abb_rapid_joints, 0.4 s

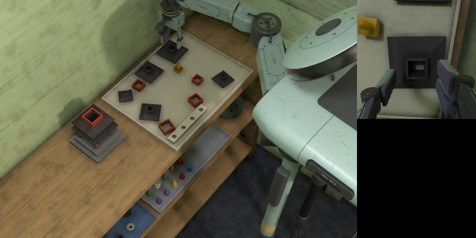R joints 49 94 -90 68 -86 92 -80, 838 -161 825, 0 0 -100, 99 17 0, 52. Torso joints 612. Base. Camera -179 793 2247, 42 -41 -81, -70 -71 -1
MoveAbsJ [48.9,94.4,-90.0,68.4,-86.0,91.9,-80.2], vmax, fine, tool0;
g_MoveTo 52.2;
Set_torso [612.4];
Set_base [0.0,0.0,0.0];

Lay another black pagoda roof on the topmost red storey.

MoveAbsJ [49.0,92.6,-91.2,68.7,-87.2,90.0,-80.6], vmax, fine, tool0;
g_MoveTo 30.2;
Set_base [0.0,-0.2,0.0];
